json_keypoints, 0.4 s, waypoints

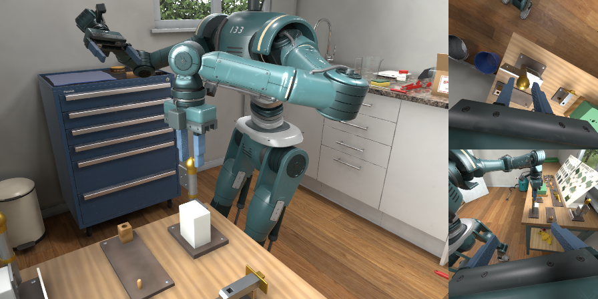R 447 -51 346, -27 84 -47, 91 38 16, 110. L 396 366 184, 0 0 -100, -38 93 0, 36. Base. Camera 631 986 479, -42 -82 -38, -89 45 0
{"right": {"points": [478.7, -151.9, 402.3, 387.3, -75.5, 335.6, 505.7, -26.1, 356.7]}, "left": {"points": [395.7, 365.8, 304.4, 385.0, 391.9, 184.5, 406.2, 340.1, 184.4]}, "base": [0.0, 0.0, 0.000]}

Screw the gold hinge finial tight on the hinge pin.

{"right": {"points": [478.6, -152.0, 402.4, 387.2, -75.6, 335.6, 505.6, -26.2, 356.7]}, "left": {"points": [346.4, 357.2, 366.6, 331.0, 394.4, 246.7, 361.3, 320.3, 246.5]}}
